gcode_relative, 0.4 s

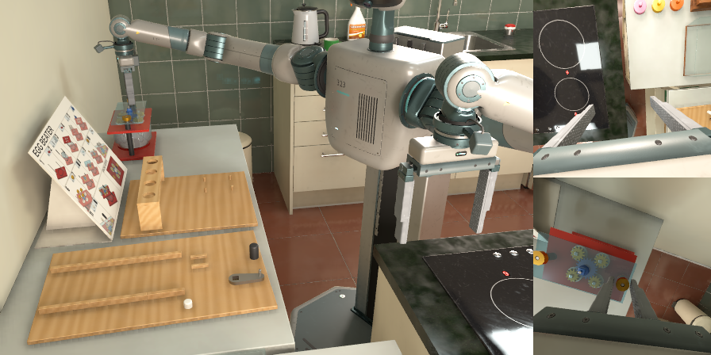R 411 -841 154, 0 0 -100, -31 -95 0, 37. L 413 473 264, 0 0 -100, 91 -42 0, 128. Base. Camera 1086 889 743, -53 -71 -46, -80 60 -1

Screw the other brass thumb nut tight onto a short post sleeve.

T1 G91 G1 X0.4 Y-0.2 Z0.6 A0.0 B0.0 C44.9 S37.1
